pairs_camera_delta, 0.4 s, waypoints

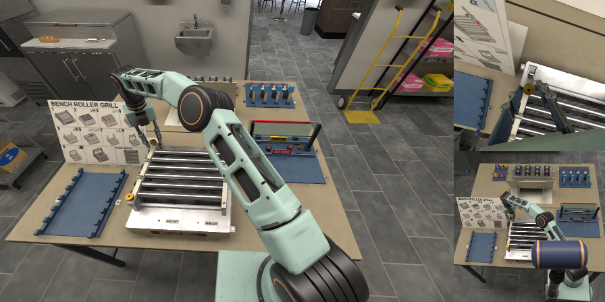R -315 -42 774, 0 65 76, 87 -37 32, 38. Base. Head 3 50. Camera 716, 0 -65 -76

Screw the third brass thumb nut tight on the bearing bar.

position x=+0 y=+0 z=-1 rotation rx=+0.0 ry=+0.2 rz=+0.2 grip=-22 | base forward=+0 left=+0 turn_left=+0.0
